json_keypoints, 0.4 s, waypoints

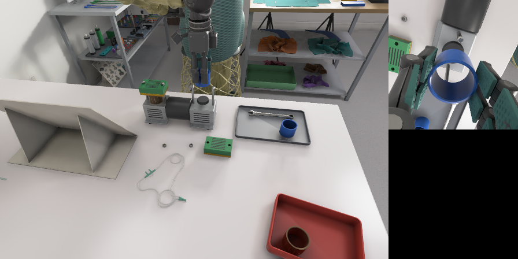R 757 32 213, 0 0 -100, -100 7 0, 50. Base. Camera 1402 113 603, -69 -13 -71, -13 99 -5
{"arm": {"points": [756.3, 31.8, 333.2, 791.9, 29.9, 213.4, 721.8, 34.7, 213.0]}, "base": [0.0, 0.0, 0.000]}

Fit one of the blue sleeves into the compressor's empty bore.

{"arm": {"points": [757.2, 31.6, 304.8, 787.6, 29.6, 184.9, 727.2, 34.1, 184.7]}, "base": [-0.2, 0.0, -0.001]}
